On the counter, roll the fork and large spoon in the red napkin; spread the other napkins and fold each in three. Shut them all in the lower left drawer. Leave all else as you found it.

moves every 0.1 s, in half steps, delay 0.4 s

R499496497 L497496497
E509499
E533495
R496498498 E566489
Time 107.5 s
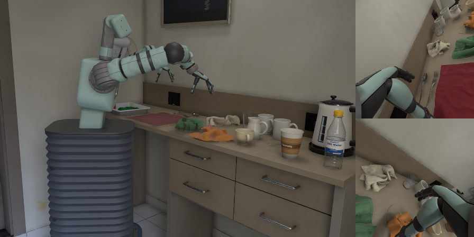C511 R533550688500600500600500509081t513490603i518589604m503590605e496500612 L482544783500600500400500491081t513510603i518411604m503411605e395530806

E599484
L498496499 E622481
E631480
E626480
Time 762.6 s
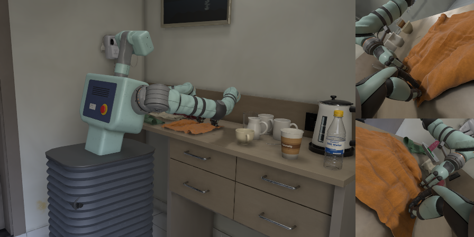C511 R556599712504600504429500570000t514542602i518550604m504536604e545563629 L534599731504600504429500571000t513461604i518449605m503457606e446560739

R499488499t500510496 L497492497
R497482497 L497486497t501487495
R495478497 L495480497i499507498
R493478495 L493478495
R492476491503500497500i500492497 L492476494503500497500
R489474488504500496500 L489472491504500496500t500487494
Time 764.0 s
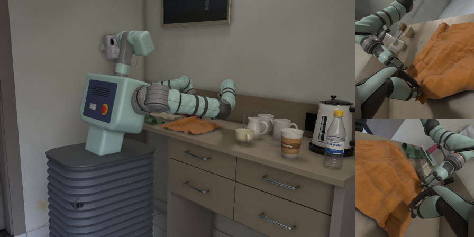C511 R552586708511599511429500571000t514545602i518551605m504537603e550560620 L531587728510599511429500570000t514460604i517449605m503457606e439555745

hold
hold
R499498501 L499498499
R499500501499500501500t498491502i500502500m500508502 L497502500
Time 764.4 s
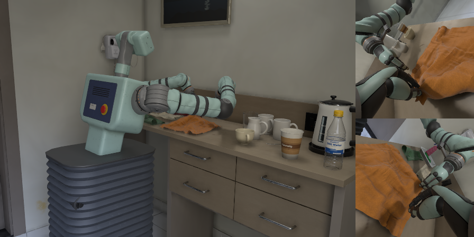C511 R551584707512598512429500571000t514542602i518552605m504538603e551559619 L530584727512599512429500570000t514460604i517449605m503457606e438554746

R500502503t498479503i500509501m500517503 L499506501497500500500
R500506506497502503500t499476502i500514500m499526502 L500508503
R501508507496504504500t499476500m500519500 L501508504496500498500
R501508507496502504500t500485499m500514499 L500508506496500498500
R500506506496502504500i500503500 L500510506496500498500
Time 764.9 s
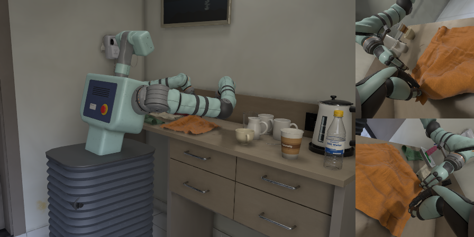C511 R551584708512599512429500571000t514541603i518552605m504539603e551559619 L530584727512599512429500570000t514460604i517449605m503457606e438554746

R500506506496502504500 L500510506494500500500
R501508507496502504500 L500510503
R501508507497502503500 L500510503497500500500
R500506506498504504500 L500510503496500498500
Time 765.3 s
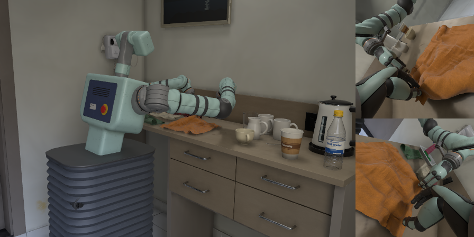C511 R552586709509599509430500572036t512516604i518565605m503563605e549559622 L530587728513599509429503570000t514460604i517449605m503457606e438556745

R500506506497504505500 L500508503494500500500
R501506507496502504500 L501508504494500500500
R501508507496502504500 L501510504
R500508506497502503500 L500510503497500500500
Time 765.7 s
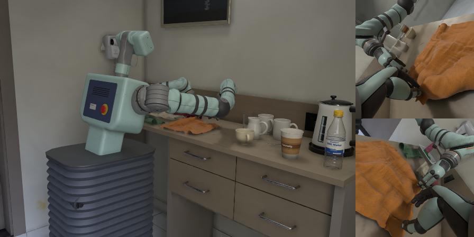C511 R552589711506600505432500573042t512512604i518566605m503567605e548559625 L531590730513599505429506570000t514460604i517449605m503457606e438559745

R500506506497502503500 L500508503494500500500
R500502503497502503500 L499504501
R499500501 L499502501
hold
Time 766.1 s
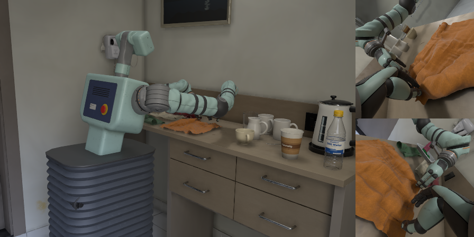C511 R553591713502600502433500574042t512512604i518566605m503567605e546559629 L531593731513599501429509570000t514460604i517449605m503457606e439561744

R499498499
hold
hold
R497500497
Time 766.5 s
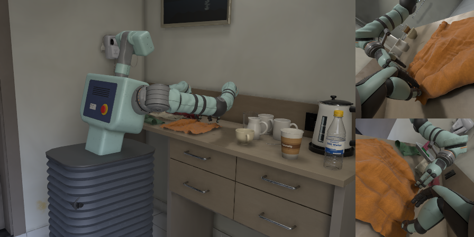C511 R553592714500600500434500575042t512512604i518566605m503567605e546559631 L532595731513599499429510570000t514460604i517449605m503457606e439562744

R497504497
R500508497
R500510497
R499512499
R499512499
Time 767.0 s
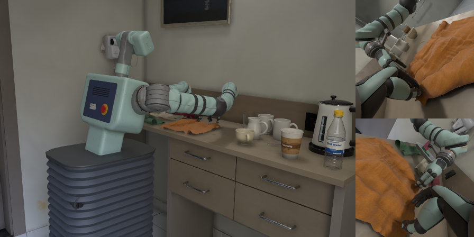C511 R553593714500600500434500575042t512512604i518566605m503567605e545559631 L532595731513599499429510570000t514460604i517449605m503457606e439562744

R497510497
R497510497
R497508497
R497506497
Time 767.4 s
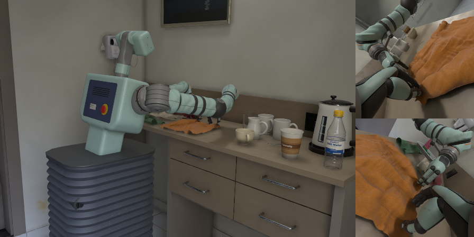C511 R554596714500600500434500575042t512512604i518566605m503567605e545561631 L532595731513599499429510570000t514460604i517449605m503457606e439562744

hold
R499500499
hold
Ri500501500m500500501
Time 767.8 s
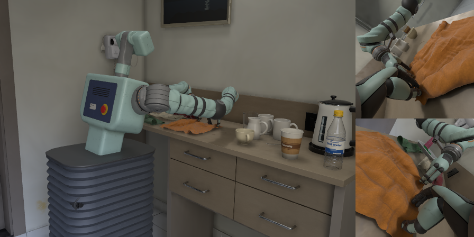C511 R554599714500600500434500575042t512512604i518566605m503567605e545562630 L532595731513599499429510570000t514460604i517449605m503457606e439562744

Rt500504501i500497500m500498501
Rt500506500i500495500m500496500
Rm500495500
Rt500505500i500495500m500495500
Ri500495500m500495500
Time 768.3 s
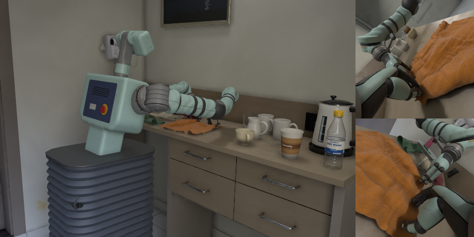C511 R554599714500600501434500575041t512512604i518566605m503566605e545563631 L532595731513599499429510570000t514460604i517449605m503457606e439562744

Rt500503500i500495500m500495500
Rt500504500i500495500m500495500
Rt500504500i500495500m500495500
Rt500504500i500494500m500495500
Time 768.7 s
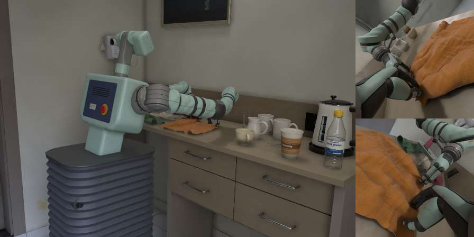C511 R554599714500600501434500575032t512517604i518562605m504562605e545563631 L532595731513599499429510570000t514460604i517449605m503457606e439562744

Rt500504500i500494500m500495500
Rt500504500i500493499m500495500
Rt500504500i500497499m500495500
Rt500505500m500495500
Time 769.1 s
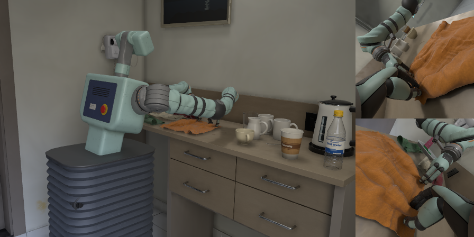C511 R554599714500600501434500575023t512521604i518557606m504556605e545562631 L532595731513599499429510570000t514460604i517449605m503457606e439562744

Rt500505500m500495500
Rt500505500m500495500
Rt500505500m500499500
Rt500505500
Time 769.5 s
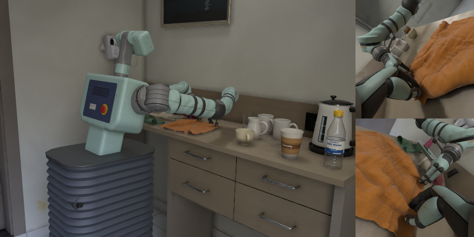C511 R553599714500600501434500575014t512525605i518555606m504550605e545563631 L532595731513599499429510570000t514460604i517449605m503457606e439562744

Rt500506499
Rt500506499i500501500
Rt500506499
Rt500505500
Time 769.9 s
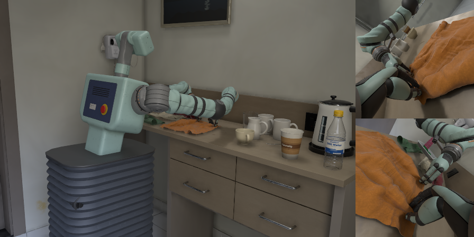C511 R553599714500600501434500575008t512530605i518553605m503548606e545562631 L532595731513599499429510570000t514460604i517449605m503457606e439562744

hold
Rt500504500
Ri500499500m500498499
Rt501506498i500496499m500497499
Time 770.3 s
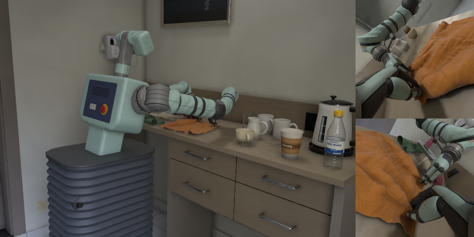C511 R554599714500600501434500575003t513535604i518554605m503549606e545562631 L532595731513599499429510570000t514460604i517449605m503457606e439562744

Rt501509496i499494498m500495498
Rt501510496i499493498m500494498
hold
Ri500495499
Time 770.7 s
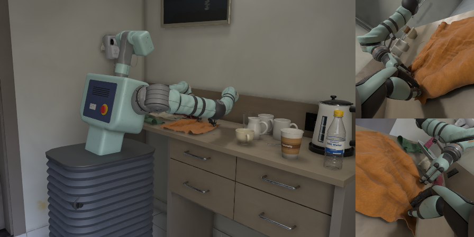C511 R554599714500600501434500575001t513538605i518554605m503549606e545562631 L532595731513599499429510570000t514460604i517449605m503457606e439562744

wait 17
R499498496t501513495i500493498m501493498
R499494496t501514495i499492498
R499488496 L497494500
R499482496i499492497 L496492498
R497480497t502515494i500491497m500492497 L497490497
R496478496 L497490497
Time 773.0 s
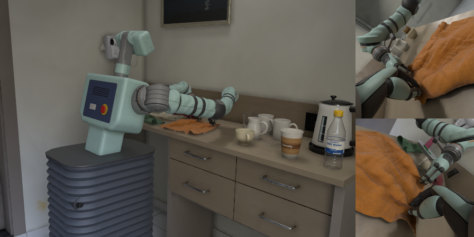C511 R553599714500600501434500575000t513540604i518551605m503548605e545563631 L532595731513599499429510570000t514460604i517449605m503457606e439562744

R494474490503500497500 L493486495503500500500
R491470487507498493500 L491478492508500501500
R487468485508498491500i499490497m500492496 L488472489511500501500
R485466484509498489500 L487470488511500501500
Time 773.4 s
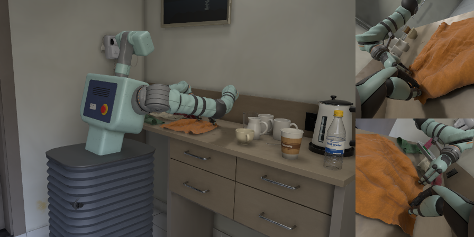C511 R553596714500600500434500575000t513541604i518551605m504548606e545561630 L532593731513599499429510570000t514460604i517449605m503457606e439561744

R485466484509498489500 L485472489510500502500
R488468484508496491500 L486472491508500501500
R491474487507498493500m501492497 L491476492508500501500
R494480490506498495500 L492482494
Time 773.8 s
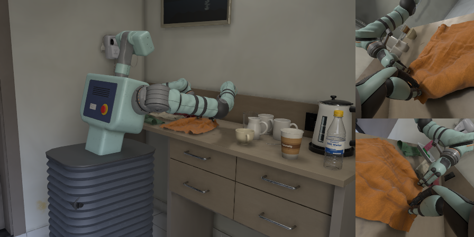C511 R552590711506600505433500574000t513541604i518551605m503548606e548560624 L530589730513599505429506570000t514460604i517449605m503457606e437558746

hold
hold
hold
R499496499
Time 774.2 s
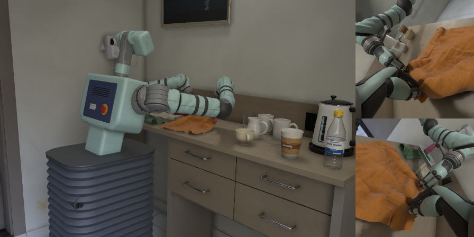C511 R550584709512599511432500573000t513541604i518550605m503548606e550560620 L528584728513599511429501571000t514460604i517449605m503456606e436555747

hold
hold
hold
R499496496 L496496498503500500500
R496492493 L492492497
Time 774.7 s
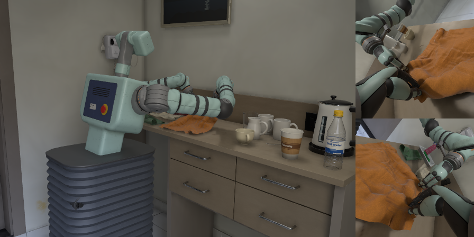C511 R549583709513598512431500572000t513541604i518550605m503548606e550559619 L528584728512599512429501571000t514460604i517449605m503456606e436554747

R491488490503500497500 L488486492501498499500
R487484485 L484484488502498496500
R484478482502500496500 L480480486504500496500
R483476481503500495500 L478476485504500496500
R481476479504500496500 L478476485504498496500
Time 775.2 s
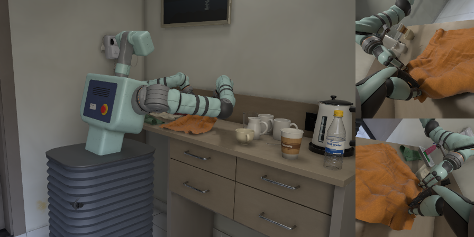C511 R548582708513598513431500572000t513541604i518550605m503548607e551559618 L527582727513598513429500570000t514460604i517449605m503456606e435553747

R481476479504500496500 L478476485504498496500
R481476479504498496500m501491496 L477476483503498497500
R481476479503498495500 L477478483503498497500
R480478478503500495500 L477480483504500496500
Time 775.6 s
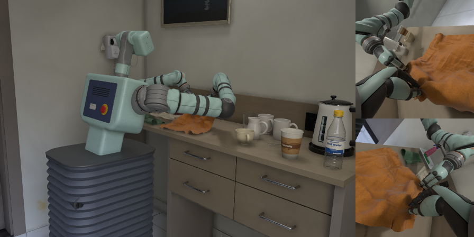C511 R545578705516597515431500572000t513541604i518551605m503548607e552558615 L523578724516597516429500570000t514460604i517449605m503455606e432552749

R480480478504500496500 L476480482504500496500
R480482478503500497500 L474482480503500497500
R479484476503500497500 L474484480503500497500
R476484476503500497500 L476484479503500497500
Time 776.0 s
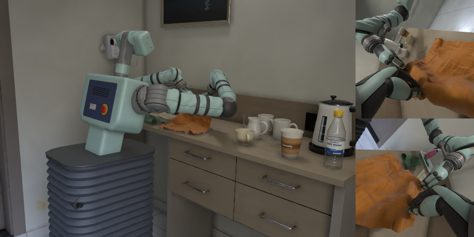C511 R541573701519596519430500571000t513541604i518551605m503548607e553557610 L519574721519596519428500569000t514460604i517449605m503455607e429549751

R476484476502500496500 L474484480503500497500
R476486476503500495500 L473486479504500496500
R477488477 L474490477
R477494477503500497500 L474494477503500497500
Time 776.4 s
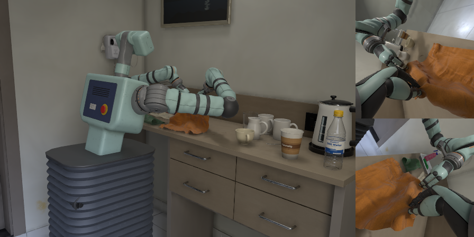C511 R536570695522595522430500571000t513541604i518551605m503548607e555555605 L514570716522595522428500569000t514459604i517448605m503455607e425546752

R477500475 L473500479
R477504475501502499500 L473504479501500499500
R477506477503502497500 L476506479
R479506479 L477506480501500499500i500508497
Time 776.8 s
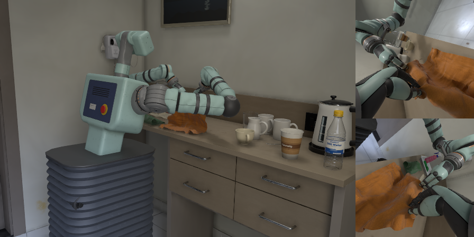C511 R531568691525594525430500571000t513541604i518551605m503548607e555554601 L509568711524594525428500569000t514459604i517448605m503455607e422545753

R481506482500500497500 L480506483
R488502487 L485504489501500499500
R493500493 L489502494
R496500496500500500500
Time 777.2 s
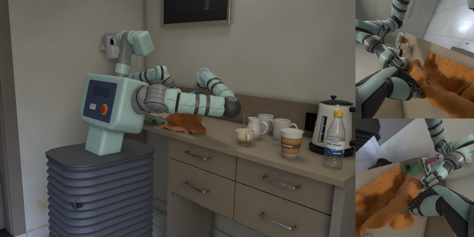C511 R526570686526593526430500572000t513541604i518551605m503548607e555554596 L504570706526593526428501569000t514459604i517448605m503454607e420545754

hold
hold
hold
hold
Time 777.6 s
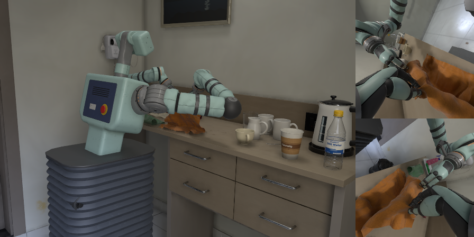C511 R524570684527593526430500572000t513541604i518551605m503548607e555554595 L502571705527593527428501570000t514459604i518448605m503454607e419545754

R499500496 L496502498
R498502494500500500500 L493504495500498503500
R493508493499498501500 L488508492
R491512490499496501500 L486512491499498501500
R489514488 L485516489499496501500
R491514487499498501500 L484516488
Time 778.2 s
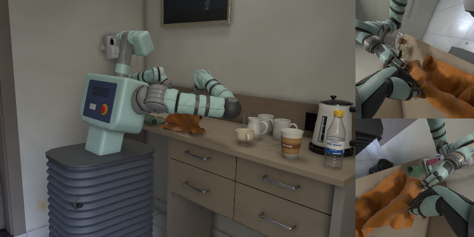C511 R524571684527593526430500571000t513541604i518551605m503548607e555555594 L501572704526593527428500569000t514459604i518448605m503454607e419545754

R491514487499496501500 L485514489499498501500
R489514488499496501500 L484516490497498503500
R491516490496498501500 L485518492497498503500
R492518491496498501500 L488518492497498503500
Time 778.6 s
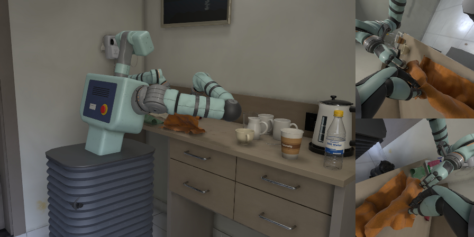C511 R522574682525593526428500570000t513541604i518551605m503548607e555557593 L499575702525593527427500568000t514459604i518448605m503454607e418546754

R492520491496498504500 L489518494497498505500
R495520491496500504500 L492520494495500507500
R496520493496500504500 L492522494496500504500
R495518494496500504500 L492520497496500504500
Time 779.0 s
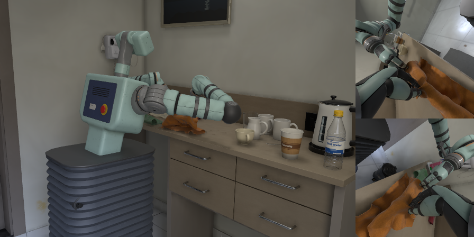C511 R520578680523594525427500568000t513541604i518551605m503548607e555558592 L496579700523594525426501567000t514459604i518448605m503454607e417548755

R495514494 L493514498
R496508496497502500500 L495510497497500503500
L496504498
R501500499499500501500
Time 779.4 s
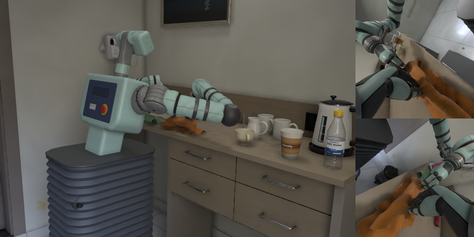C511 R518584678519596522426500567000t513541604i518551605m503548607e554562590 L495584698520596522426500567000t514459604i518448605m503454607e417552754

R501498499
hold
hold
R500502500 L499502501500498503500
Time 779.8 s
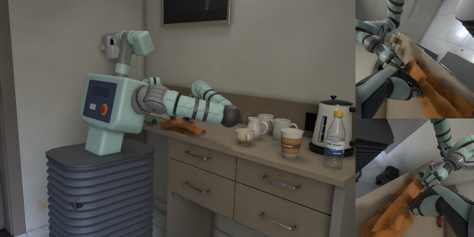C511 R518585678519596521427500568000t513541604i518551605m503548607e554562590 L494586698519596520426501567000t514459604i518448605m503454607e416553754

R503506500499500501500 L500508503498498504500
R504510502496500504500 L500512503497500503500
R504514502494500502500 L501514504496500504500
R505516503494500502500 L502516506494500505500
R505516503494502505500 L502516506494500505500
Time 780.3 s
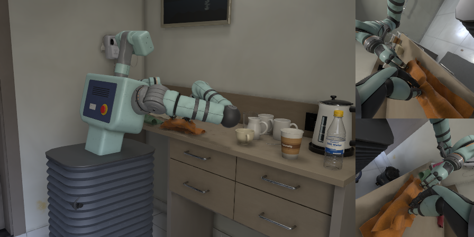C511 R518586678518596520426500568000t513541604i518551605m503548607e554562590 L495586698518596520425500567000t514459604i518448605m503454607e417553754

R507514505493502507500 L502514506494500505500
R508514506493500507500 L505514509493500507500
R509514508493500507500 L507514507491500508500
R511512506493500507500 L508514509494500508500
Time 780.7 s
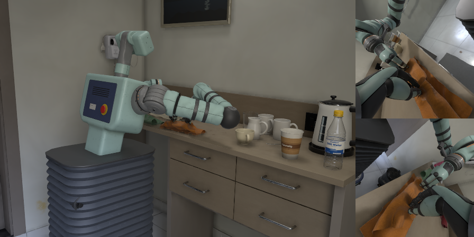C511 R519589679515597516426500568000t513541604i518551605m503548607e553564592 L495590699515598516425500567000t514459604i518448605m503454607e416556754

R510510505494500505500 L505510509495500507500
R505506503494500502500 L502506506496500504500
R503502500
hold
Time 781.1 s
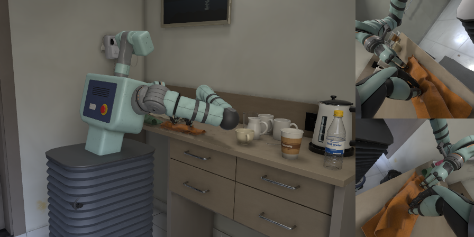C511 R520593681509599511426500568000t513541604i518551605m503548607e553566594 L497593700510599510425500567000t514459604i518448605m503454607e417558754

L497500500
hold
hold
hold
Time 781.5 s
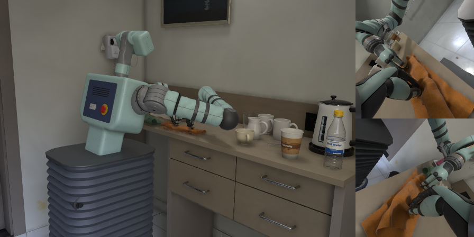C511 R521595681507599508426500567000t513541604i518551605m503548607e553566595 L498595701508599508426500567000t514459604i518448605m503454607e417559753

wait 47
R501500499 L499500501499500501500
R501502499499500501500 L499502501497500503500
R501504499497500503500 L497504503497500505500
R503506500496502504500 L497506503497500505500
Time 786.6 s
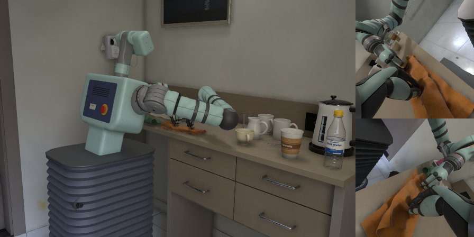C511 R521595681507599508426500568000t513541604i518551605m503548607e553566595 L498595701508599508426500567000t514459604i518448605m503454607e417559753

R503506500496502504500 L500506503496500504500
R501506499497500503500 L498506504496498504500t500488495
R501504499496500501500 L498506504497500503500
R501504499496500501500 L499504501497500503500
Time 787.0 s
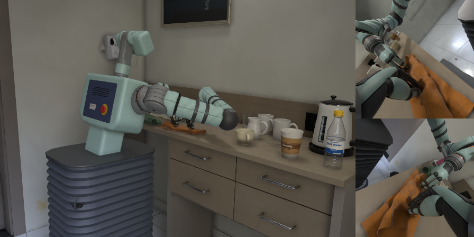C511 R521596681505600506426500568000t513541604i518551605m503548607e553567595 L498596702505600506426500567000t514459604i518448605m503454607e418559753

hold
R503500497
hold
hold
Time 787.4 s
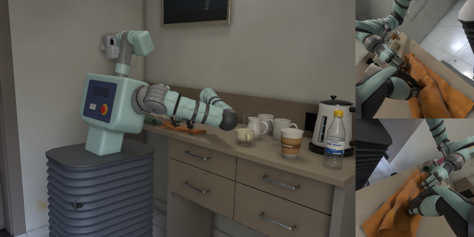C511 R521597682503600503427500568000t513541604i518551605m503548607e553567596 L498598702503600503426501567000t514459604i518448605m503454607e418560753

hold
Rt500504498i499496498m501498497 L497500503t499498499i500503499m500501498
R503498497t500485501i500508500m500510499 Lt499516501i500493500m500488499
Rt500474501i500516500m501514499 L496500501t499524501i500486500m500481499
Rt500469500i500517500m500518499 Lt499529500i500485500m500483499
Rt500478499i500511500 Lt499521500i500490500m500486499
Rt500489499
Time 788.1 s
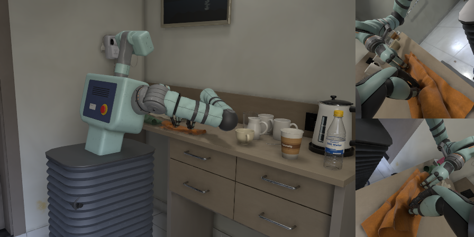C511 R522598681503600503426500568000t513541604i518551605m503549606e553567596 L498598702503600502425501567000t514459604i518447605m503454606e418560753

Rm500502500 Lm500496500
Lm500499500
hold
hold
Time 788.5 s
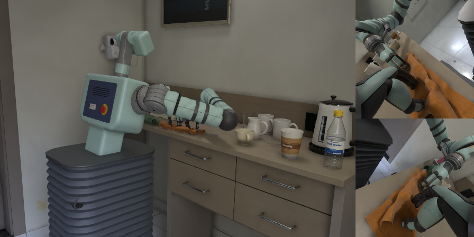C511 R522598681503600503427500568043t513512604i518568605m503567605e553567596 L498598702502600502425500567042t513487605i518432605m503433605e417560753

R500498497 L497498500
R502498496 L496498504
R502496496 L496496504
R502496496 L494496502
R503498495 L494498502
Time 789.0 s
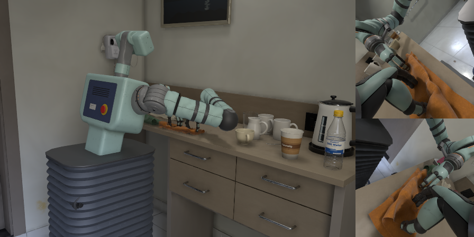C511 R522598681503600503427500568044t513511604i518568605m503568605e553567596 L498598702502600502425500567044t513489605i518432605m503432605e417560753

R503498495 L494498502
R503496495 L494498502t500499500
R503496495 L493498504
R503498495 L493496504
